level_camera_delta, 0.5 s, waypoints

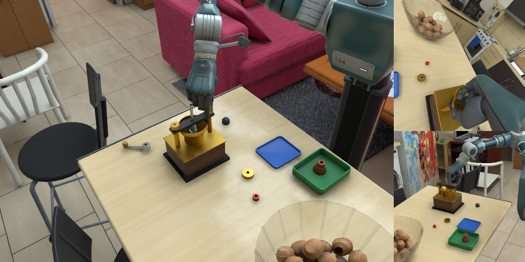R -9 627 781, 0 100 1, -23 1 -97, 8, tips 15 30 124, 16 63 124, 7 44 72, -10 40 64, -21 39 58. Camera 796, -5 67 74, 100 7 0

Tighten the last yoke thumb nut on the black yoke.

R500499500500524501492t504528489i504475490m500500495r500500495l500501496
